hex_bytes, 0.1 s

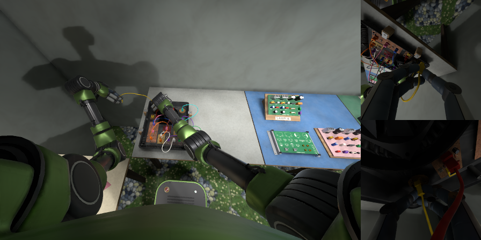R -189 754 575, -51 84 20, -54 -13 -83, 0, tips 0 -10 146, 12 10 142, -12 -2 138. L -372 603 523, 54 83 14, -46 15 87, 0, tips 0 10 147, 12 -11 144, -12 2 138. Base. Camera 802, 0 85 52, 100 0 0

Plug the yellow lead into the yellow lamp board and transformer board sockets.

800800800800800800FFF800800800800800800800800800800800800800800800FFF800800800800800800800800800800800800
